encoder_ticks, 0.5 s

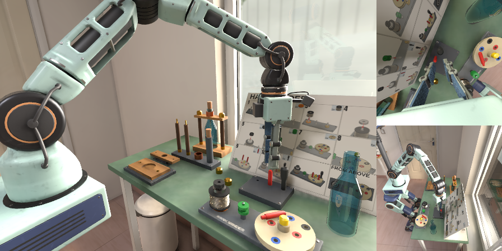R joints 10 44 -37 88 30 59 -1, 486 -312 889, 0 1 -100, -81 -58 0, 26. Torso joints 311. Base. Camera -71 -485 1157, 73 62 -27, 63 -77 -8
2159,2548,1624,3044,2385,2717,2041,26,311,0,0,2048

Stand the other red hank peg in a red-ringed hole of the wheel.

2155,2568,1628,3032,2400,2707,2051,26,310,0,0,2048
